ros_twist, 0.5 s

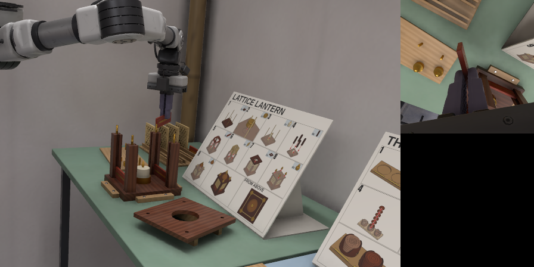R 710 4 178, 0 0 -100, 66 -75 0, 5. Base. Camera 160 -1197 420, 48 85 -22, 88 -47 9

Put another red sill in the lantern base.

twist: {linear: {x: -0.151, y: -0.110, z: 0.112}, angular: {x: 0.00, y: -0.01, z: -1.00}}
gripper: {position: 0.000}
cmd_vel: {linear: {x: 0.000, y: 0.000}, angular: {z: 0.000}}
